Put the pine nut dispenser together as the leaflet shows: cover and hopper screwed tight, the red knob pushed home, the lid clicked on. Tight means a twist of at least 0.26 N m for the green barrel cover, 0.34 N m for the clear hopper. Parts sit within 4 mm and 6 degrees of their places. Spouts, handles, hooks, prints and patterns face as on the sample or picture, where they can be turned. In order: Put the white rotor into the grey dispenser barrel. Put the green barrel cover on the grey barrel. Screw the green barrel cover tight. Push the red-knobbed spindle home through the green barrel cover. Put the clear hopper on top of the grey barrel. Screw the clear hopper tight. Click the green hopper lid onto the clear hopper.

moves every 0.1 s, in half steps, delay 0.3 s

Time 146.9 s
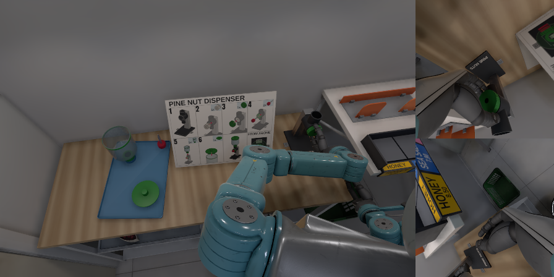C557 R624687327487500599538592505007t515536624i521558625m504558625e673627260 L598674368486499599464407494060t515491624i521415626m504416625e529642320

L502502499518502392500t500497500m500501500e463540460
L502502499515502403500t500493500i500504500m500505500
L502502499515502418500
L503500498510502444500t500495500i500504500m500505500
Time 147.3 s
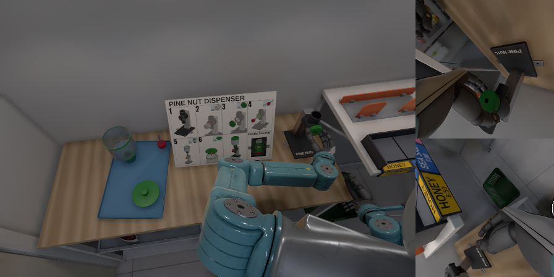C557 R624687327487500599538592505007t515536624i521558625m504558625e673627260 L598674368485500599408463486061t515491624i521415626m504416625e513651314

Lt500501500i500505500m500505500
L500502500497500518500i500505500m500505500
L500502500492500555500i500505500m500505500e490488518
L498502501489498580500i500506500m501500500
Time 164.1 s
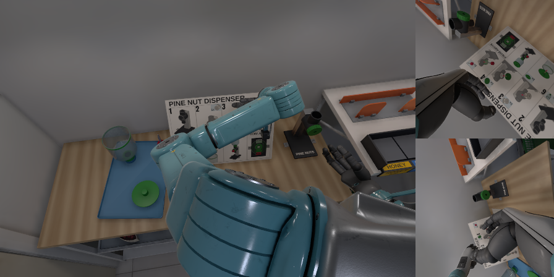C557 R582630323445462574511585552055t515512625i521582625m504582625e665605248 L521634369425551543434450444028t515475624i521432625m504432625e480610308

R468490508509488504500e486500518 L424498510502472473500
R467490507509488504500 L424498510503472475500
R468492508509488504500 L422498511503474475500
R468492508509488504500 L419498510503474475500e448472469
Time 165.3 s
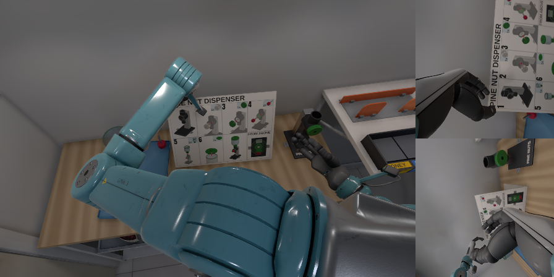C557 R560623327432445548489573568055t515512625i521582625m504582625e654608257 L472634375453588508460488409028t515475624i521432625m504432625e449599289

R468490508509488504500 L432516507501476476500
R467492507509488504500 L445538506502478477500
R467492507509488504500 L458562505502478480500
R468490508509488504500 L471584502501480483500
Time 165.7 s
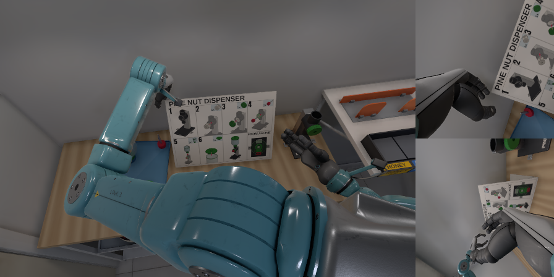C557 R553621329429441538481568571055t515512625i521582625m504582625e649608260 L456635377470596502478495403028t515475624i521432625m504432625e447599284

R468490508508488502500 L480598503502482485500
R468490508508488502500 L488606503502484485500
R468490508509488504500 L489606502502484485500
R470492509507490503500 L489596502503486486500
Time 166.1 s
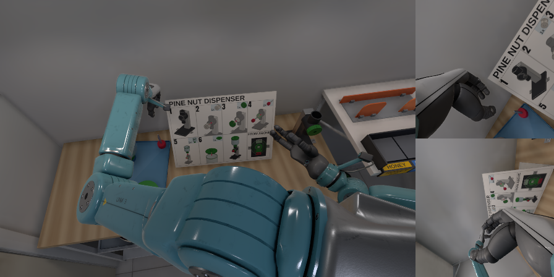C557 R546619330428436527473562574055t515512625i521582625m504582625e643607265 L449650378485599499492498400028t515475624i521432625m504432625e450604283

R474492507506492501500 L491582501503488489500
R482494504506494501500 L494558499502490492500
R489496502504496502500 L496536498501494494500
L498516501
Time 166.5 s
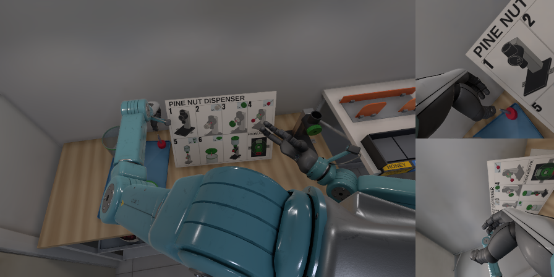C557 R540617331427434518466557574055t515512625i521582625m504582625e637604271 L447671378496600500503500400028t515475624i521432625m504432625e457610284

L498504501
L500500500
hold
hold
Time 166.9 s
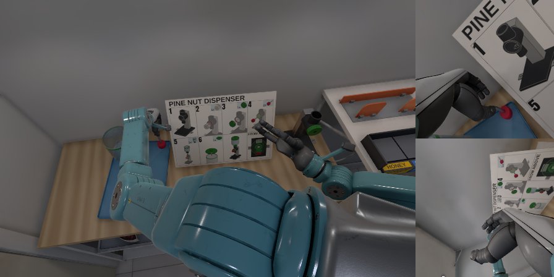C557 R537616332428433514463555575055t515512625i521582625m504582625e634603273 L446678378500600500507500400028t515475624i521432625m504432625e461612286

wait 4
L497500499
hold
hold
hold
L497510499
L496524498
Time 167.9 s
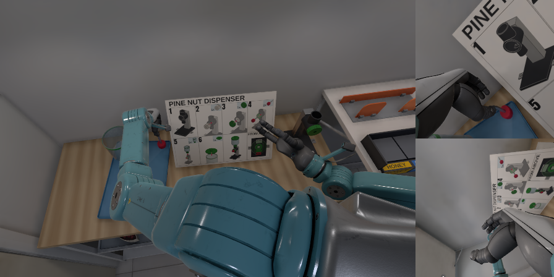C557 R538616332428433515464555575055t515512625i521582625m504582625e634603273 L446678378500600500507500400028t515475624i521432625m504432625e461612286

L495544496
L493554497t500498500i500502500m500502500
L495554496t500496500i500504500m500504500
L499546498i500504500m500504500
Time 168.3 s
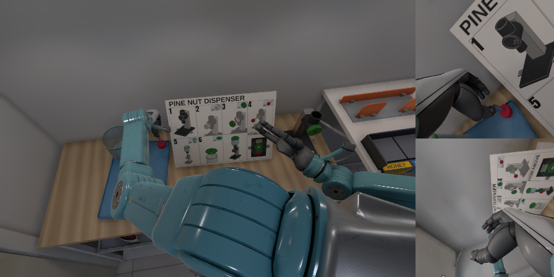C557 R538616332428433515464555575055t515512625i521582625m504582625e634603273 L445680378500600500507500400028t515475624i521432625m504432625e461612287

L499530498t500497500i500505500m500504500
L500514500t500497500i500505500m500504500
Lt500497500i500505500m500504500
Lt500497500i500505500m500504500
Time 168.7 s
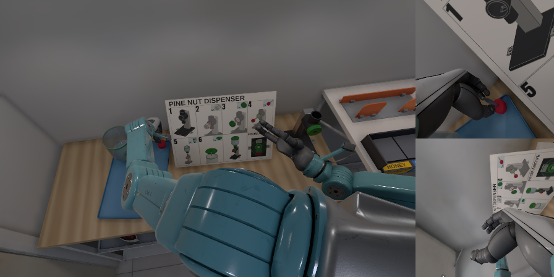C557 R537616332428433515464555575055t515512625i521582625m504582625e634603273 L444691377500600500507500400022t515472624i521435625m504435625e465613292

Lt500497500i500505500m500504500
Lt500497500i500505500m500504500
Lt500497500i500505500m500504500
Lt499496500i500506500m500505500
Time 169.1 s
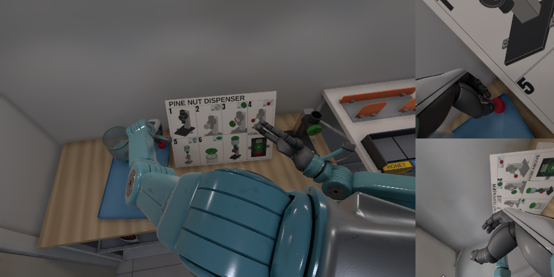C557 R538616332428433515464555575055t515512625i521582625m504582625e634603272 L444693377500600500507500400013t516468624i521441625m504440625e466613293

Lm500505500
Lt499500500i500502499m500502500
Lt501496499i499504498m500499500
Lt501492497i499506497m500500499
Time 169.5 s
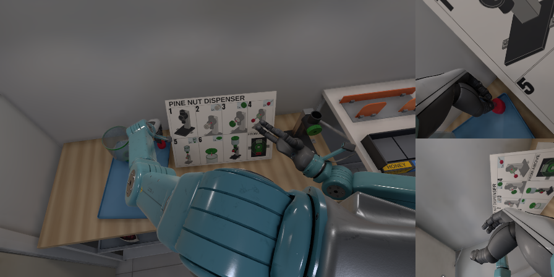C557 R538616332428433515464555575055t515512625i521582625m504582625e634603273 L444693377500600500507500400005t515465624i521446626m504445625e466613293

Lt502489496i499507497
L498494501m500502499
L498484501i500508497
L498468497t502492498
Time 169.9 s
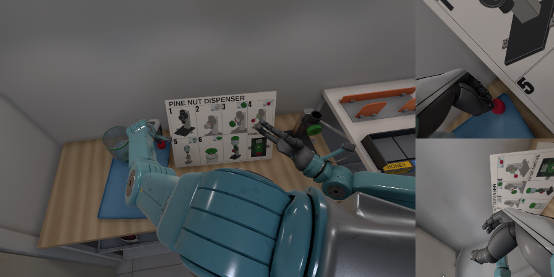C557 R538616332428433515464555575055t515512625i521582625m504582625e634603273 L444693377500600500507500400003t515465624i521448626m504447625e466613293

R500502500 L496450490501504497500
R499504498500498500500 L496432482503508493500
R499508498 L497418469505512490500
R499510498500498500500 L496414455508518486500
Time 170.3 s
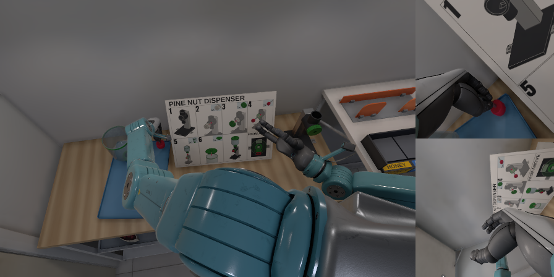C557 R538616332428433515464555575055t515512625i521582625m504582625e634603273 L444690377500600500507500400000t515462623i522448625m504448624e465613290

R498510497 L497414446510524482500e458480429
R498510497500498500500 L504416443511526479500e469484435
R499512498500496500500 L518422446511528479500
R501514497 L534430453511528479500t503492497m500502499
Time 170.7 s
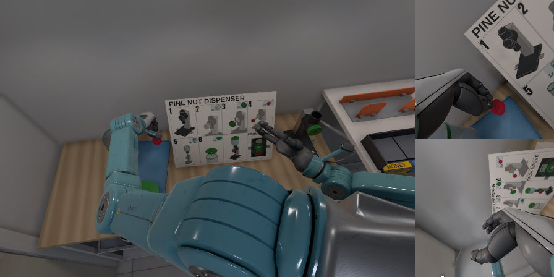C557 R537617331427433514463555574055t515512625i521582625m504582625e633603273 L443674371506600503498504400000t514462624i522449625m504448624e455610278

R501512497497498499500 L552436458511530479500
R499512498497498499500 L567440463511530479500
R499512498 L576444467511530479500
R499512498500498500500 L581446468511530479500
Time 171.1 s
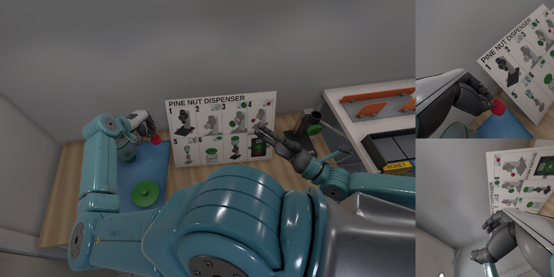C557 R537620331427432512461555574055t515512625i521582625m504582625e632603273 L447657360521597508480513403000t514462623i522449625m504448624e449607265

R499512498498496501500e494510494 L582446470511530479500
R499512498e495512492 L582446470510530478500t504492498i498508497
R501514497500498500500e495510492 L580446469511530479500
R500512496500498500500e494508494 L580446469511530479500
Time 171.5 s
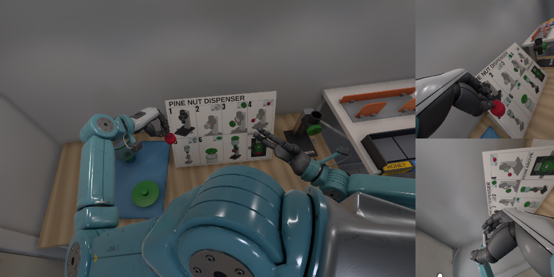C557 R537622330427433512460556573055t515512625i521582625m504582625e631604273 L461646353535593510464523410000t514462623i522449625m504448624e450608258

R498512497500498500500e494508494 L582446470511530479500
R499512498500498500500e494510494 L582448470509530480500
R499512498500496500500e494508494 L582448470509530480500
R499512498e494508494 L582446472511530479500
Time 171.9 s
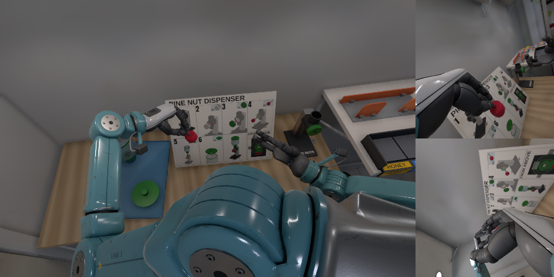C557 R537625330427433511458556571055t515512625i521582625m504582625e629606271 L481632345551586507448537423000t515462624i521448626m504449624e452610256

R499510498498498501500e494508494 L581446471511530479500
R500508500e496508493 L575450472510528482500
R500506500e499506494 L567456475508524483500
Re500504496 L552466482506518487500
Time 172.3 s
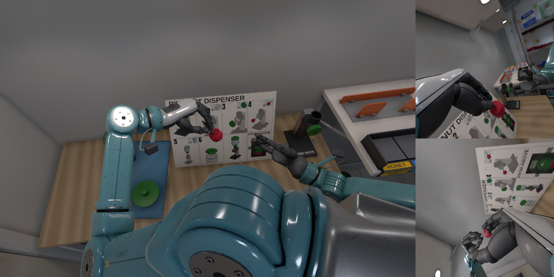C557 R536628329427432509457556570055t515512625i521582625m504582625e628608270 L499621338564577500439550439000t515462624i521448626m504449624e455613257

L535478488504514491500
L520488494
L506496499501502497500
hold
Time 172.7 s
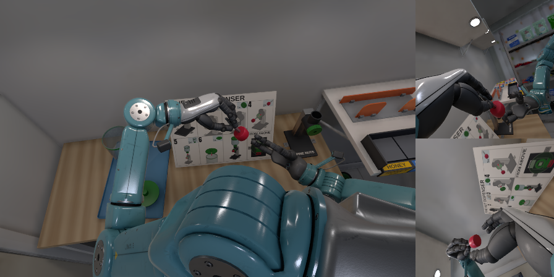C557 R536629329427432509456557570055t515512625i521582625m504582625e627609269 L514611333571570493436561453000t515462624i521448626m504449624e458616261

hold
hold
hold
hold
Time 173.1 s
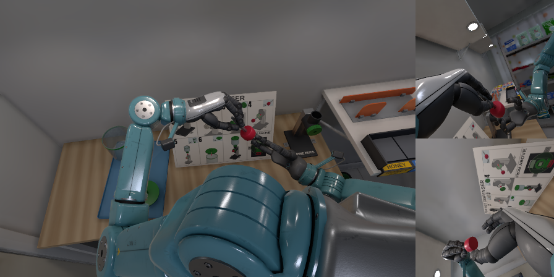C557 R536629329427432509456557570055t515512625i521582625m504582625e627609269 L516610332573568491436563456000t515462624i521448626m504449624e458616262

hold
R493498500500500504500
R482494502502500511500e470510493
R468490506503500517500e443516488
R460484508503500520500t500505500i500497500m500497500e428514486
R458478505501500516500i500495500m500495500e439510489
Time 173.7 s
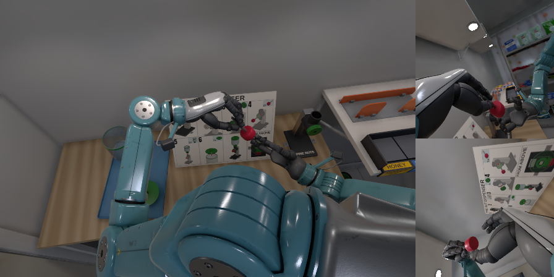C557 R536629329429431509455556570055t515512625i521582625m504582625e626609269 L516610332573568491436563456000t515462624i521448626m504449624e458616262

R464474503500500512500t500506500i500495500e460504492
R476476503t500505500i500495500m500495500e479502497
R486482504t500504500i500495500m500495500
R494492501t500504500i500495500m500495500
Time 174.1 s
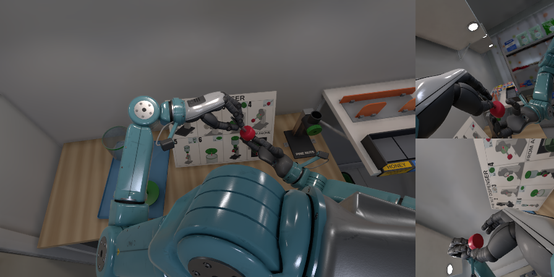C557 R529625330437423508449549571050t515515625i521579625m504580625e614612267 L516610332573568491436563456000t515462624i521448626m504449624e458616262

Rt500504500i500495500m500495500
R500500500t500505500i500495500m500495500
Rt499505500i500495500m500495500
Rt499500500i500501500m500495500
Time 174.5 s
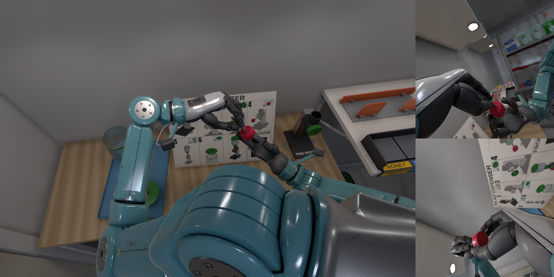C557 R525621331439421508448548571037t516521625i521572625m504573625e611612266 L516610332573568491436563456000t515462624i521448626m504449624e458616262

Rt500507498i500496499m500499499
Rt502520495i499488497m500496498
Rt502525493i499485496m500494498
Ri499485496m501493498
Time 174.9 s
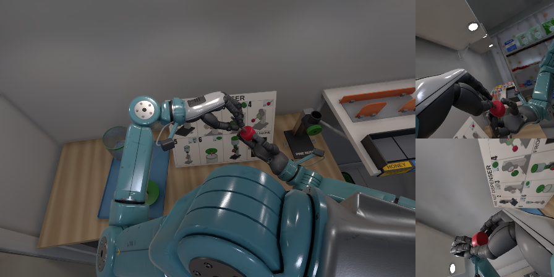C557 R525621331439421508448548571033t515522625i521570626m504568626e611612266 L516610332573568491436563456000t515462624i521448626m504449624e458616262

Rt502523493i500483496m501491498
Rt502524492i500483495m501491497
Ri499483495 Lt503494498i500504498m500499500
Lt502511503i501482503m500491502
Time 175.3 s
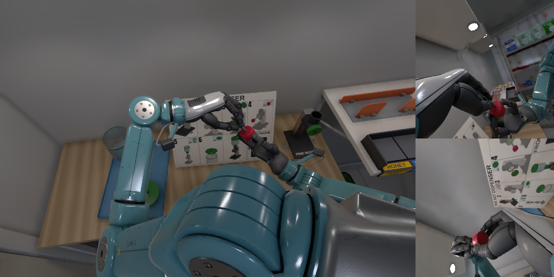C557 R525621331439421508448548571029t515525624i521569625m504569625e611612267 L516610332573568491436563456000t515462624i521448626m504449624e458616262

Lt501539502i503450498m498459502
Lt499559492i504436488m498439495
Lt500558481i499442478m501436482
Lt499538481i497468482
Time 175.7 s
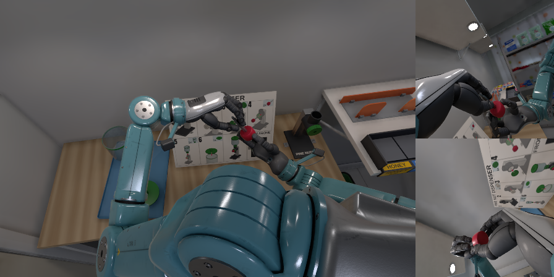C557 R525621331439421508448548571029t515525624i521569625m504569625e611612266 L516610332573568491436563456013t517468625i522438628m504442625e458616262

hold
Li499497497
Lt500502497m500498498
Rt503525492 L496496500
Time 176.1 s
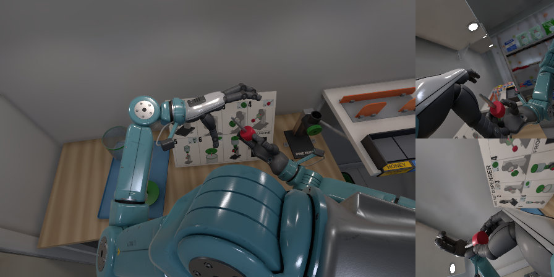C557 R525621331439421508448548571029t515525624i521569625m504569625e611612266 L516610332573568491436563456096t516533610i521372608m504373611e458616262

Ri499483495 L489488502t500501499
R503500498t503526492i499482495m500491497 L474480504
R511504495499502498500t503527491i499482494 L455474507499496503500
R526510493498504497500i499481494 L438482510497492507500t500495505i500505505m500506505
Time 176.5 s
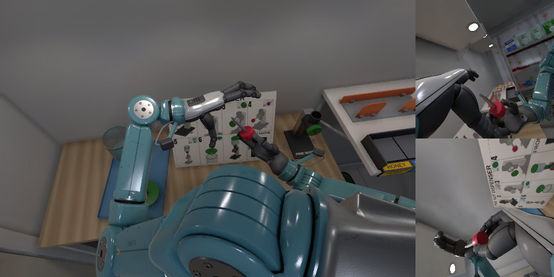C557 R525621331439421508448548571029t516525624i521569625m504569625e611612266 L515609332573568491436563456096t516536606i521370607m504369608e458616262

R545518489496506493500t503528491m501490497 L427498512496486512500t500489509i500511509m500511509
R565524483495508492500t503529490m501490496 L420518515493478516500t500489509i500512510m500512510
R580530476495510489500i499480494 L419538518491474520500t500491507i500511508m500511508
R587534474494510487500t503530489 L419550518488472522500t500494504i500506504m500505504
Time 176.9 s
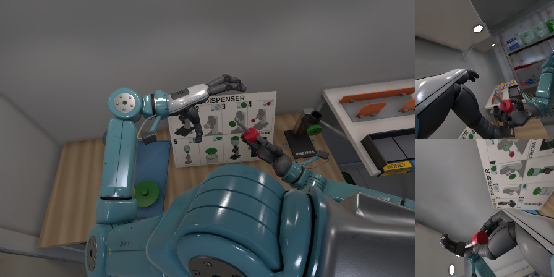C557 R528622330438422509449549571029t516525624i521569625m504568625e615613266 L507605333572569492436561454096t516535607i521371608m504371609e455613263

R590534474493510488500i499480493 L417554519489470524500t500495502i500504502m500504502e482480476
R590534474493512488500t503531489i499479493 L418556520490470522500t500502499i500503501m500501500
R589534473493512488500m500489496 L418556520490470522500t500503498i500505502m500504501
R590536474493510488500 L417554521489470524500t500502499i501500500m500500501
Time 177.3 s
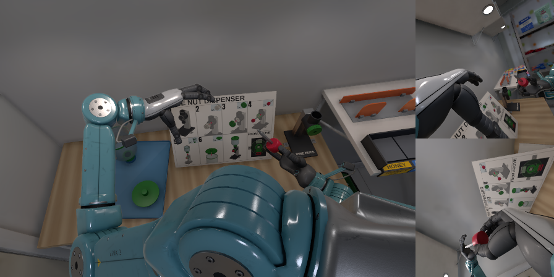C557 R546630325432429518460557572028t516525624i521569625m504568625e633616259 L487614338561579500439547436096t516522618i521385619m504384620e451609259

R588534475493510488500 L415552522489470524500t500498501i500498499m500499500
R588534475492512486500 L413550526490472522500t500495502i500501500m500501500
R588534475493512485500 L411546527490472522500t500498501i500498499m500500499
R587536474494510487500 L409544528490472522500t500498501i500501501m500501501
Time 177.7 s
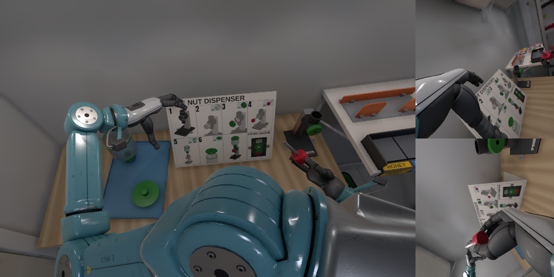C557 R565638320428437528472564571028t516525624i522569625m504568625e649617248 L469626343546588506448532421096t516523617i521388620m504386621e448606255

R588534475493510488500 L408544529490472522500t500501500i500498500m500499500
R588534475493512488500 L407544532490472522500t500499500
R588534475493512488500 L407544532490472522500t500501500e483478529
R587536474493512488500 L407544532492472524500
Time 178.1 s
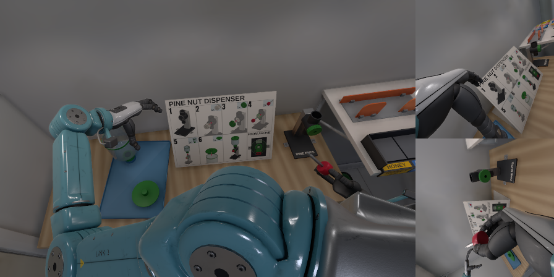C557 R583645315424446538484571569028t516525624i522569625m504568625e661614238 L449636349531595507462519410096t515520619i521387620m504386621e446603258

R587534474493512488500 L407544532492472524500t500501500
R584532476493510488500 L414542532492472521500
R574528479494508490500 L422538530493476519500
R557522486495508492500 L439530524493482516500
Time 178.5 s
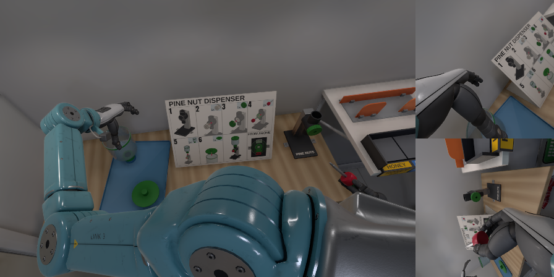C557 R602653309424456547497575566028t516525624i522569625m504568625e670609229 L429646356514599505479508403096t515520619i521386620m504386621e443599264

R539514490497506495500 L458518517495488510500
R522508493 L478510509499492506500
R508504497499500498500
hold
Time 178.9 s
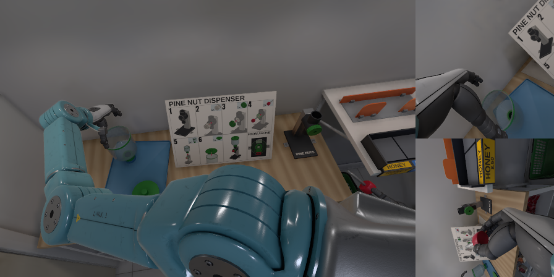C557 R616659306424464554507578562028t516525624i522569625m504568625e675605224 L413653361502600500494500400096t516520619i521386620m504386621e442596274

hold
L500500500
hold
hold
hold
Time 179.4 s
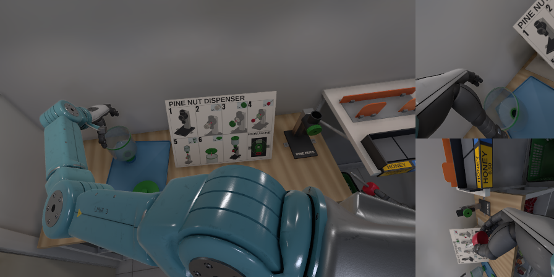C557 R618660305424465555508579561028t516525624i522569625m504568625e675604223 L411654362500600500496500400096t516520619i521386620m504386621e442596276

L500512500
L500528500
L503548501
L503560501t500496502i500505503m500503502
L502556499t500497501i500503501m500501500
L500542500t500492503i500506502m500502501
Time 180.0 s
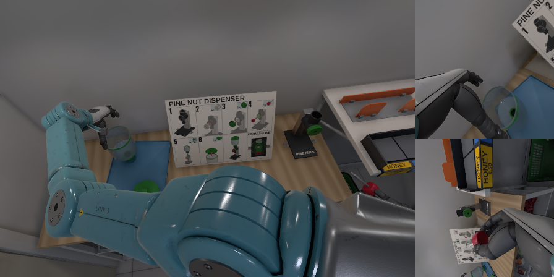C557 R618660305424465555508579561028t516525624i522569625m504568625e675604223 L411656362500600500496500400096t516520619i521386620m504386621e443597277

L500524500t500496503i500506503m500504503
L500510500i500503502m500504503
L500504500t500498502i500504502m500505503
Lt500499501i500501500m500506502
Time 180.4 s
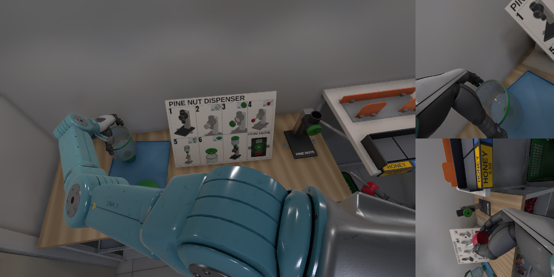C557 R618660305424465555508579561028t516525624i522569625m504568625e675604223 L411668362500600500496500400096t516516620i521390622m504388621e447600282

Lm500506501
Lm500505500
Lm500504500
Lm500504500
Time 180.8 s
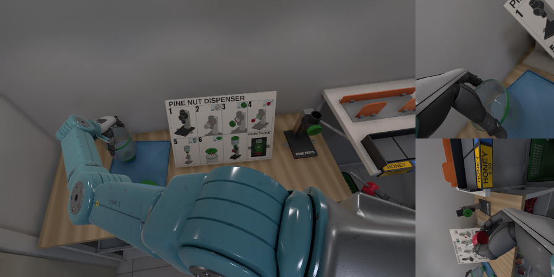C557 R618660305424465555508579561028t516525624i522569625m504568625e675604223 L412669362500600501496501400096t515516622i521392623m504394625e448600283

Lm500505500
Lt500496501i500503501m500499500
Lt500489503i500507502m500501500
Lt500482504i500511503m500504500
Lt500479505i500514504m500506500
L500504496
hold
L500500496i499512503
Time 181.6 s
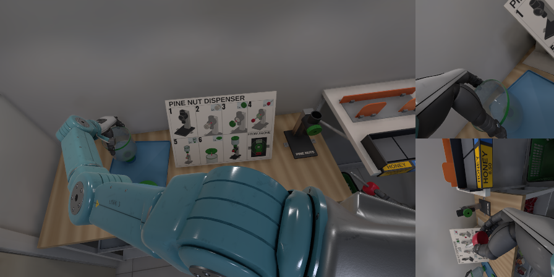C557 R618660305424465555508579561028t516525624i522569625m504568625e675604223 L412669362500600501496501400096t515514622i521394624m504400625e448601283

L498490497
R502496499500502500500 L501474497498502501500
R504490500500506500500t504531489i498478492m501489496 L508456497
R510482501499512498500 L524448492500506500500
R515470502498518497500 L540448489500512500500
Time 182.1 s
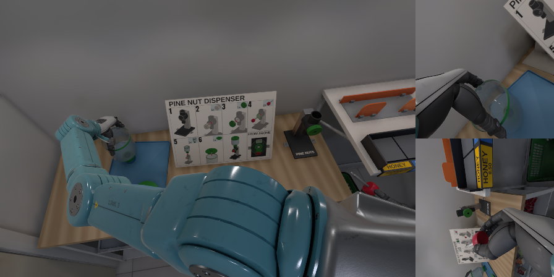C557 R618660305424465555508579561028t516525624i522569625m504568625e675604223 L412668362500600500496500400096t515514622i521395624m504401625e447600282

R519460507497524495500 L554456485500516500500
R517458513494530494500 L569468483500520500500
R510468520493532493500 L575476481499522498500
R495488529493530493500 L574480479499522498500e495498465
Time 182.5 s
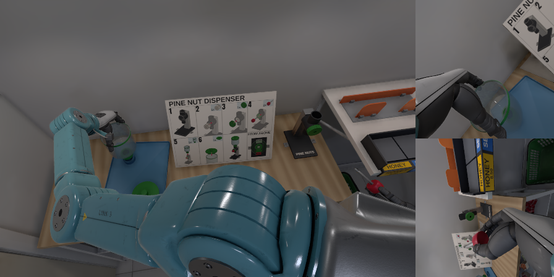C557 R620656306428466561514579560028t516525624i521569625m504568625e676604218 L416658360500600500491500400096t515515622i521395625m504401625e444599274

R479508542492530491500 L573480480500522500500
R464530556488530489500 L575482481499522498500
R453548565485532488500 L580480481499522498500
R448556568484532486500 L580478481499524498500
